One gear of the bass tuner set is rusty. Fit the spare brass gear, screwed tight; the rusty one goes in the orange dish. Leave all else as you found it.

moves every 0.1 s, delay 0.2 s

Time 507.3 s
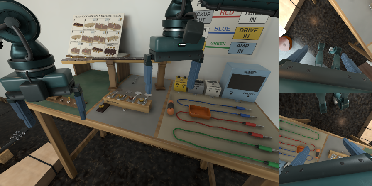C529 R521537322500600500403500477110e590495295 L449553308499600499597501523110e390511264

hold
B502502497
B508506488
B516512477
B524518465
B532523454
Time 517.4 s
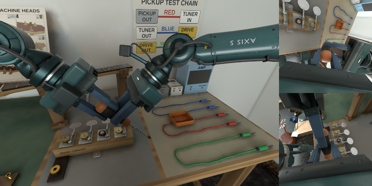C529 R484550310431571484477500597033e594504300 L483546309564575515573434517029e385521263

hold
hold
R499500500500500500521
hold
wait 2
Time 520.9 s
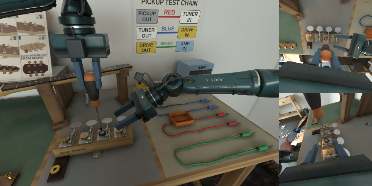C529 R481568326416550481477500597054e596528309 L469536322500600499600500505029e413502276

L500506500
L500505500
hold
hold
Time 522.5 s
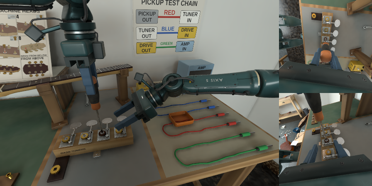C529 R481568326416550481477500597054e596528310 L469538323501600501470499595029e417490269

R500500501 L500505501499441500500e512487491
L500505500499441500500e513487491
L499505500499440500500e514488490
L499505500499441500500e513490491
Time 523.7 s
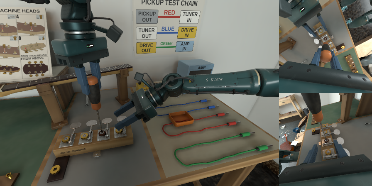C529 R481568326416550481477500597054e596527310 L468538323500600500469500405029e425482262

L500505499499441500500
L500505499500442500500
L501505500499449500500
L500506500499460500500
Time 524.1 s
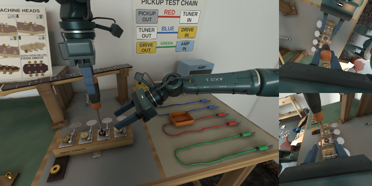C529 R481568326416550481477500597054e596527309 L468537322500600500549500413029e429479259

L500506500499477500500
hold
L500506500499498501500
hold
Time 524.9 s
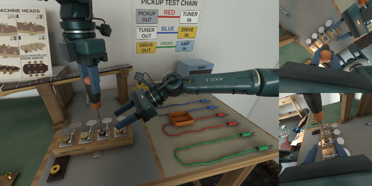C529 R481568326416550481477500597054e596527309 L469537323500600500578500437029e432477258

L500491500500528500500
L500493500500544500500
L500495501500554500500
L499496501500558500500
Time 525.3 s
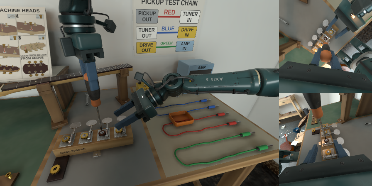C529 R481568326416550481477500597054e596527309 L469534323500600499550500413029e429479260

L500498500500559500500e486510509
L500500500500560500500
L500501501500559500500
L500500501500559500500
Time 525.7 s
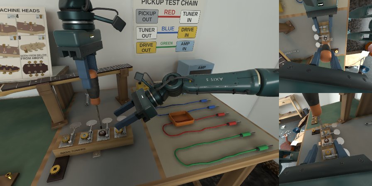C529 R481568326416550481477500597054e596527309 L469533323499600500468500405029e423484264

L500500501500558500500
L501500500501559500500e491512508
L501500500500559500500
L501499500500559500500
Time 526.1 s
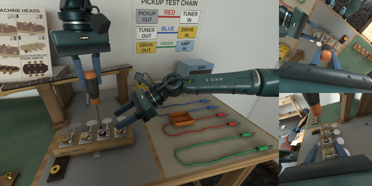C529 R481568326416550481477500597054e596527309 L469534323499600500408500461029e419490268

L500500500500559500500
L500501500500560500500e493511508
L500500500500558500500
L501500500500559500500
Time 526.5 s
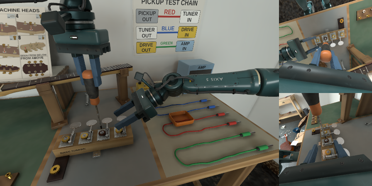C529 R481568326416550481477500597054e596527309 L469534323500600500410500544029e416495272

L501500500500560500500
L500500499500559500500
L500500499500560500500
L500500499500559500500e500503502
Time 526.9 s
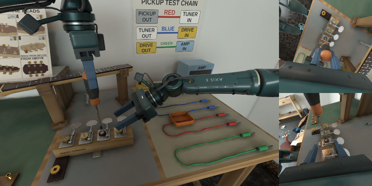C529 R481568326416550481477500597054e596527309 L469534323500600500474500596029e414501276

L500500500500560500500e500500499
L500500499501560500500e500497498
L500500499501559500500e499501500
L500500499501560501500e501498499
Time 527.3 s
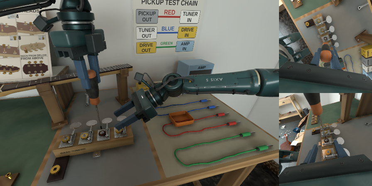C529 R481568326416550481477500597054e596527309 L469534323501600500555500584029e414502276

L500500500500559501500e501501501
L500500500500560501500e501499500
L499500500500560500500e500501501
L499500500500560500500
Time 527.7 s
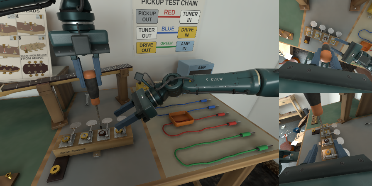C529 R481568326416550481477500597054e596527309 L469534322500600500599500514029e414502276

L499500500500557500500
L500500500500542500500
L500500500501525500500e499502501
L500500500501511501500
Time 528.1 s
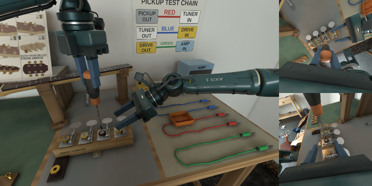C529 R481568326416550481477500597054e596527309 L468534322500600499582499442029e413505278

hold
hold
hold
L501503499500500499500
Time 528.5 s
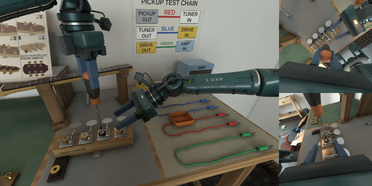C529 R481568326416550481477500597054e596527309 L468534322499600500576501435029e413505278

L501507499
L500509499
L500507500
L500505500
L501505500500498500500
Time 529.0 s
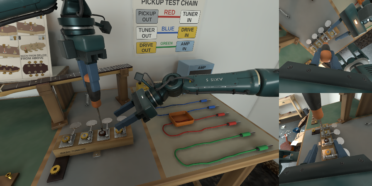C529 R481568326416550481477500597054e596527309 L469537322500600500576500435029e412506279

L501504500500486500500
L501502501500470499500
L501502501499454499500e500492494
L501502501499443499500
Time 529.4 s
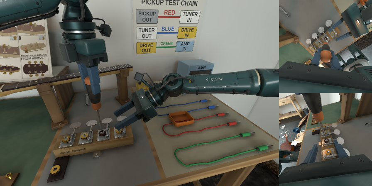C529 R481568326416550481477500597054e596527309 L469538322499600500583501445029e412505278

L501502500500439499500
L501502500500438499500e501487491
L501502501500437499500
L501502501499437499500
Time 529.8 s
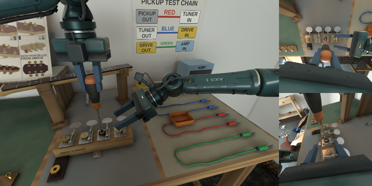C529 R481568326416550481477500597054e596527309 L469537322500600500598500520029e413500275

L501502501499437499500e505486491
L500502501500438499500
L501502500500438500500
L501502501499437500500e508486490
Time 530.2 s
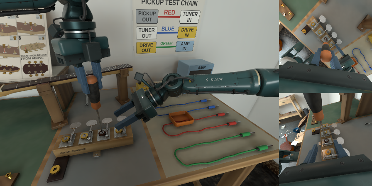C529 R481568326416550481477500597054e596527309 L469537323500600500545500589029e415495271

L500502501499438499500
L500502500500437499500
L500503500500437500500e511485489
L500503500499438500500
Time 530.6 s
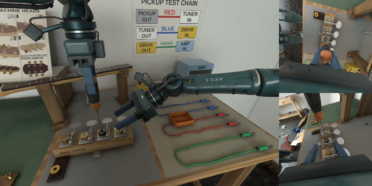C529 R481568326416550481477500597054e596527309 L469537323500600500459500591029e418489268

L500503500499438500500
L500503500499438500500e516486489
L500503500499437500500
L500503500500438500500e508494495
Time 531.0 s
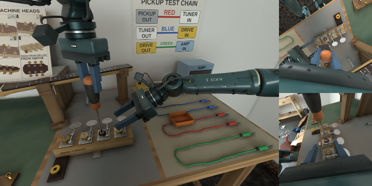C529 R481568326416550481477500597054e596527309 L469537323500600501403500525029e424483263

L500502499500437500500e500500500
L499502500500437499500e498501501
L500502500500437499500e500500500
L500502500500437500500e500501501
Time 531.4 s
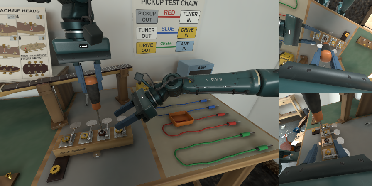C529 R481568326416550481477500597054e596527309 L469537323499600501419500441029e426481262

L501502500500437500500e499501501
L500502500500438499500e501499500
L500502500500437499500
L501502500500438500500
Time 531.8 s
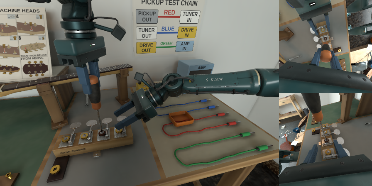C529 R481568326416550481477500597054e596527309 L469537323499600500494500400029e426481262

L501502500500446500500
L500502500500459500500
L500502500500476500500
hold
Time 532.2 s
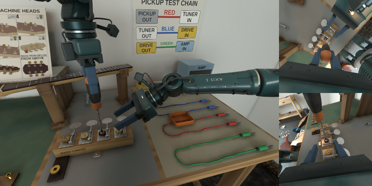C529 R481568326416550481477500597054e596527309 L469537323500600500568500427029e432478258

hold
hold
L500499500
L500495500500502500500
L500492500500514500500
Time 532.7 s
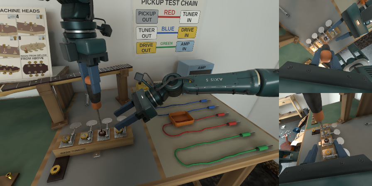C529 R481568326416550481477500597054e596527309 L469537323500600500578500437029e433477258

L500492500500529500500
L500494501500544500500
L499496501500553500500
L499497501500558500500
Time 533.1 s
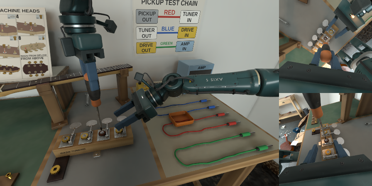C529 R481568326416550481477500597054e596527309 L469534323499600500550500413029e430479260

L500499500500559500500
L500500500500559500500e488511509
L500500500500558500500
L501500500500558500500
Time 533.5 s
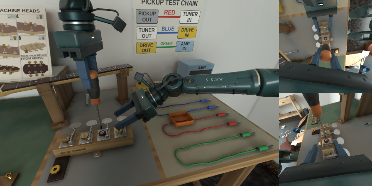C529 R481568326416550481477500597054e596527309 L469534323499600500468500405029e423484264

L501500501500559500500
L500500501500559500500
L500500500500560500500e492512509
L500500500500559500500
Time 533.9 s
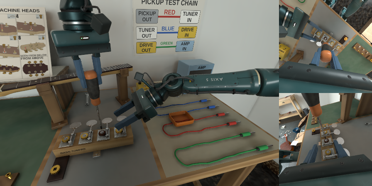C529 R481568326416550481477500597054e596527309 L469534323499600500408500461029e419490268

L501500500500558500500
L501500500500560500500
L501500500500560500500
L500500499500559500500e495511507
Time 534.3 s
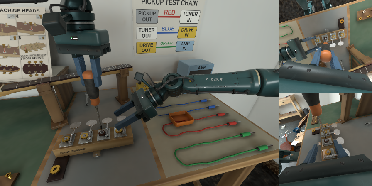C529 R481568326416550481477500597054e596527309 L469534323500600500410500544029e416495272

L500500499500559500500
L500499499500559500500
L501500500500560500500
L501500500500560500500e499504502
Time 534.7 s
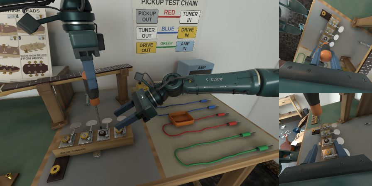C529 R481568326416550481477500597054e596527309 L469534323500600500473500596029e414500276

L500500499500560500500
L500499499501559500500e500498498
L500501500500560500500e499500499
L500500500500560501500e500497498
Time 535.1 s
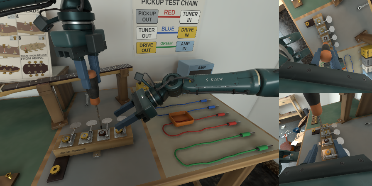C529 R481568326416550481477500597054e596527309 L469534322501600500554500584029e414502277

L500500499500559501500e500500500
L500500499501560500500e500499499
L499500499500560500500e499501500
L499499500500560500500
